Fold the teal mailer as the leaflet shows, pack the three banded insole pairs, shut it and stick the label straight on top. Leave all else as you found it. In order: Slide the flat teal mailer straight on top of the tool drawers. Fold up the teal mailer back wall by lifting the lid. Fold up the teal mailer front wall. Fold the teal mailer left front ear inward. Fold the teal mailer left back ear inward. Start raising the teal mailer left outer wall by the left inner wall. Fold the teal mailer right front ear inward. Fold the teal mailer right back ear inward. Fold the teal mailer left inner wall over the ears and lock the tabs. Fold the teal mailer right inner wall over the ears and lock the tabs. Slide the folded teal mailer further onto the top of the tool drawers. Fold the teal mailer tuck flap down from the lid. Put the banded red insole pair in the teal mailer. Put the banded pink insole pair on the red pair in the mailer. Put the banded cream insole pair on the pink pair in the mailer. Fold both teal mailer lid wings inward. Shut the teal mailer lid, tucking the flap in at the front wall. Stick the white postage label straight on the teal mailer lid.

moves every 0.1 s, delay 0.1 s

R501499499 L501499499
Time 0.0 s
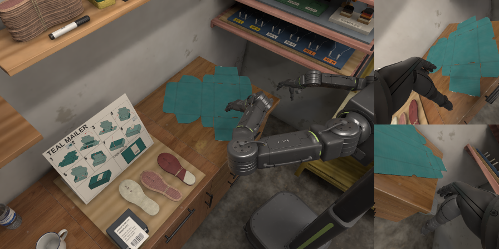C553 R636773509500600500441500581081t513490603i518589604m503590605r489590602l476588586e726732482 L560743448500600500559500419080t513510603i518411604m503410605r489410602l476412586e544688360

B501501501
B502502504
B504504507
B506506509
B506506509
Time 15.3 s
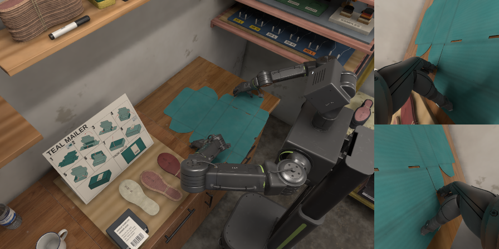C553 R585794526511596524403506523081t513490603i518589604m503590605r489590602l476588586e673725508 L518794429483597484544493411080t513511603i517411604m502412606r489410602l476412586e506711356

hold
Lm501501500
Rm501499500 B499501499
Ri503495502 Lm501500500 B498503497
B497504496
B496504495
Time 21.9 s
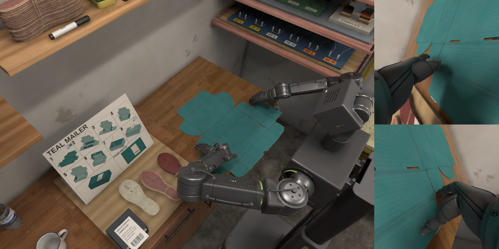C553 R605794507514597522406505535081t513489603i518583606m504589605r489590602l476588586e691724477 L526793419481597487532494405042t536430571i523380581m504371586r485378582l468397572e504711348

Lt503499498e499510493
Lt503499498e500526486
Ri501497500 Lt503499497e501540477
Lt503499497e504547475
Lt502499497e507548475
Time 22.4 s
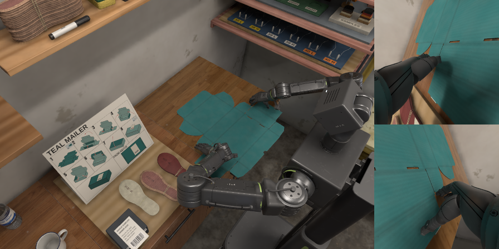C553 R605794507513597522406505535081t513489603i518583606m504589605r489590602l476588586e691724477 L526793419481597487532493405041t541429568i523380581m504371586r485378582l468397571e504717345

L500500499t502498497e510548477
Ri501496501 Lt501498497e514548481
Ri501495501 Lt501499496e517547483
R501500498i501494502 L499499499t501499498e519544485
R498491494499499499500i500493502 L492493501t501500499e512527489
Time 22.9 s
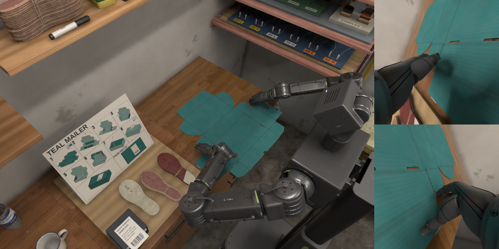C553 R605794507514597522406505535081t513489603i518583605m504589605r489590602l476588586e691724477 L526793419481597487532493405038t543426563i523380581m504371586r485378582l468397571e508738335

R493482486498497500500i500493502 L484486504501501500500
R484481468496493501500i500499500 L476483507502503499500
R476488448494490501500i500509498 L472486508503506498500
R471496433492487502500i500511497 L471492507505510497500
R469499428491486502500i500509498 L471497506507512496500t501500501
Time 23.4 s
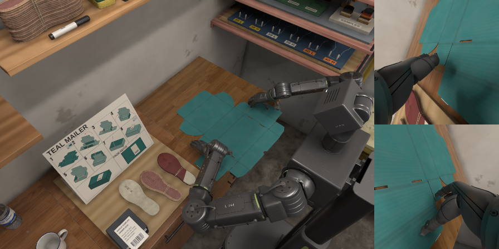C553 R601789498512597519404506529081t513489603i518580607m504589605r489590602l476588586e690725477 L519789422482598489528494404038t544426562i523380581m504371586r485378582l468397571e510742332

R469500427491486502500 L472502505508513496500
R469500428491486502500 L474505505508514495500
R471502432491487502500 L475507505508514495500t499500500
R474505438492488503500 L475507505508514495500
R483513456494492503500 L475508505508514495500
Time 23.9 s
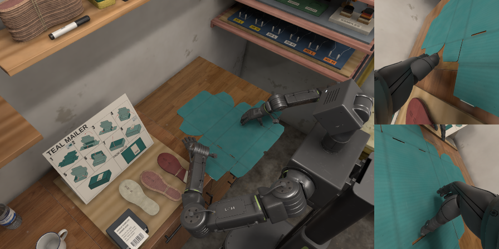C553 R587789467506599508400505508081t513489603i518589604m504589605r489590602l476588586e681741477 L507790425488599501509502400038t545426563i523380581m504371586r485378582l468397571e509738327

R491519476497495503500 L476507505508514496500
R499518491502498507500 L476508505508514496500t501500500
R503511496508499512500 L476507505508514496500
R505506496512500516500m500501501 L475507506508514496500
R505504497514500517500 L475508506508514495500
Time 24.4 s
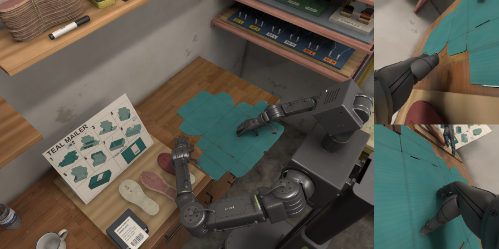C553 R581794456497600508400497500081t512489603i518589604m503589604r489590602l476588586e679749473 L497793428497599514489513402038t545426562i523380581m504371586r485378582l468397571e508738328

R505503497514500517500 L476508506508514495500t499500500
R505503498514500516500 L479507507507513496500
R504503498510500511500t502501500m500500501 L492504511505510498500
L506502517503505499500t501500500
Rt503501501 L522500527e502502518
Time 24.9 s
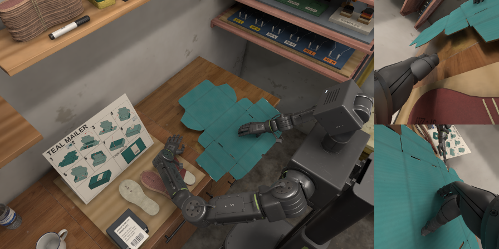C553 R582794455475593527403474498081t511489603i518589604m503590605r489590602l476588586e687751467 L488796431508597524471525407037t544426562i523380581m504371586r485378582l468397571e511744338

L532500537e502500522
Rm501499500 L537499542t499500500e502499526
R501503501500499500500t504501501 L537499541
R500503504499495495500 L530498531
R498503507498490489500 L519496519t500501500
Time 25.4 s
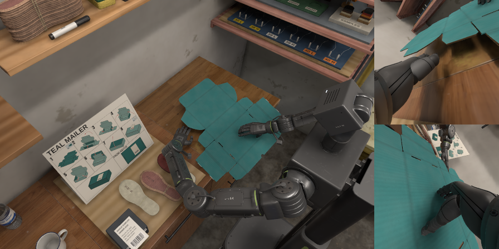C553 R582794455473592529404473497081t511489603i518589604m503590605r489590602l476588586e688751466 L500797446508597524470526408037t544426562i523380581m504371586r485378582l468397571e512744347

R496505510499485483500t503501500 L510494508
R494506512500482480500m502499501 L506491502t502500501
R494509513503479483500t497502500 L504488498500500502500t501500501
R495511513504478488500t495503501m504500501 L504484497500500504500t500500499i500500501
R497512511507477494500 L505477495500502507500t499500499i500500501
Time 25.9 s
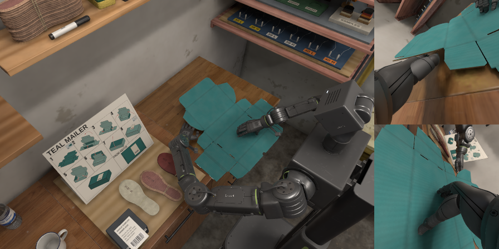C553 R581794458487596524403492477081t518488602i517590604m501590605r489590602l476588586e680745475 L506794450508597524470525408037t545426563i522380582m504371586r485378582l468397571e512744350

R498512509510478500500t495504502m505501502 L506471492500505509500i500498498
R499512507508483501500t495506502i501498501 L508464489501510513500i501497496
Rt494507502m505503501 L510460487501514516500i502496495e489475483
Rt495509503i502497501m506504501 L514458484502516518500t501500501i503496495e489474480
Rt496511503i503497501m506504500 L518460482504517519500i504496495e491476478
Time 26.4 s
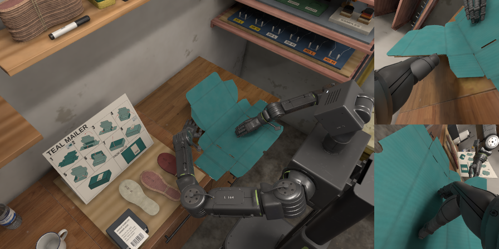C553 R579795461481593530412497452081t514484601i516591603m501587606r489590602l476588586e678741478 L508782447494597525458521411037t544426562i521382585m504371586r485378582l468397571e508736344

Rt498511503m507505500 L524466479506518518500t501499498i505496495
R501510502501499498500t499512504i503496502 L527472478509518517500t501498498
Rt501512504i503495502m507506500 L531481476511516516500t499497498i505496495
Rt502512504i503494502 L535488473512513514500t497495499i504496495
Rt503512504 L537497470513507513500t498496499i502496495
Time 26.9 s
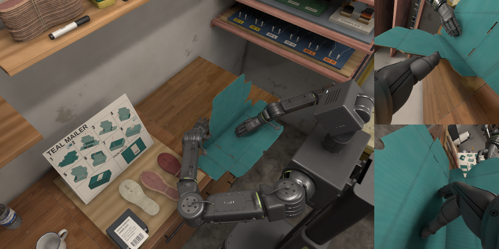C553 R579795461480593530413497451081t509487602i517591603m503588606r489590602l476588586e679741478 L516769438476589538434514427037t550426562i524382584m504371586r485378582l468397571e505729332

Rt503512503i502493502 L537503469513503512500i500496495
Rt504512504i502492503m506505500 L534508470512500511500i499496495
Rm506505499 L530510474510499510500i498496495
Rt505513504i502491503 L520508483507499506500i499496495
Rt506513504i502491503 Li501496495
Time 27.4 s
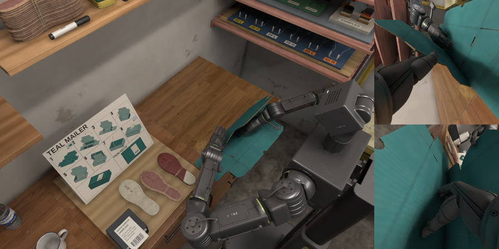C553 R580795461480593530413497451081t509488602i518592603m504590606r489590602l476588586e679741478 L530769426463575555428514432034t548422561i521378580m504371586r485378582l468397571e509733316

Rt507513504i502490503 L503502498501501501500i503497495
Rt508513504m503501500 Li506497495
Ri503489503m503500500 Li508499498
Rt509513503i503488503m502499500 L498500502t505506505i505515515m500517513r502517514l502508508
Rt509512503i503487503 L490497509496501497500t508525522i497560529m500554520r504547521l508526519
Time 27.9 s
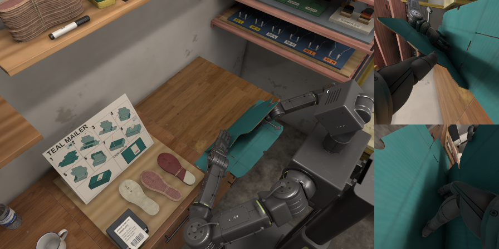C553 R579795461480593530413497450081t509488602i517592603m506593605r489590602l476588586e678741478 L533770424461572557428514433036t548422561i521375576m504371586r485378582l468397571e510735314

Ri503486504m501498501 L479495518492501494500t496548537i495565526m500541516r504536516l508522516
Rt510513504i503484505m501498501 L464493527488500489500t467567538i495549512m500522504r502516505l505507506
R501510502t511514504i503484504m500497501 L454493531485498485500t457564523i498516504m500497500r501494501
R501503504496498495500 L446498525485494483500t465543506i499496503
R499494506492495492500t511515504m500497501 L443504514486490482500t486522498i499488501m500496500
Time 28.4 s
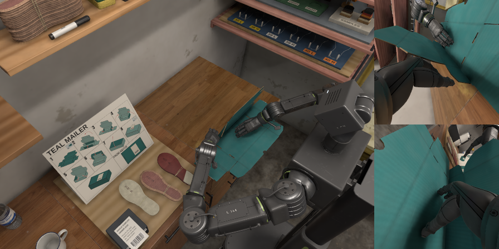C553 R579794461479593530413497450081t510487602i517590604m507592605r489590602l476588586e678741478 L523769431469583547429513431049t529489606i517440608m504414605r489413602l476415587e506729323

R495489509486490488500t511515504m499497501 L444508495489490485500t495509497i500482498l501500500
R490487510481487485500m497499500 L449507479493491490500i501479497
R487486510477485483500t502505501 L459504469t498501500i501482496
R485484508475484483500t495493498i498509498m498501499 L470500468i501488497
R489487505481488488500t492489497i498513497 L482499476
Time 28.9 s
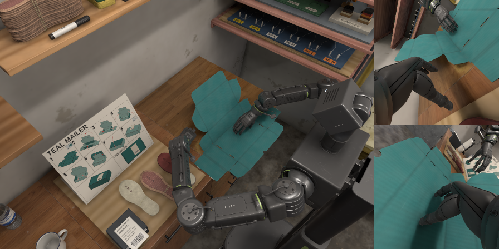C553 R577791464494600508421500439068t521502606i520576607m504589606r489590602l476588586e670738482 L501771429482593531441515421080t513510603i517417606m504410605r489409603l476414586e505728326

R494492502t493489497i498511498
hold
Ri500502500 Li500499500
Rt499499500
hold
